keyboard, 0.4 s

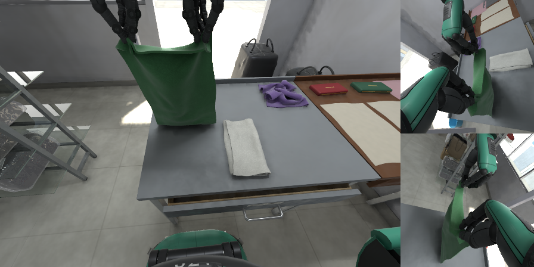R 2 99 348, -3 100 1, -95 -3 31, 1, tips 16 36 125, 24 51 126, 5 52 127, -13 47 122, -27 49 109. L -144 98 337, 4 100 2, -85 4 -53, 0, tips 15 -38 125, 21 -50 126, 2 -47 125, -13 -47 122, -27 -48 109. Base. Head -5 42. Camera 1264, 1 78 63, 100 -1 0

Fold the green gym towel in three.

R> d5 r44 s59 q1 x1 L> d3 r42 s61 e3
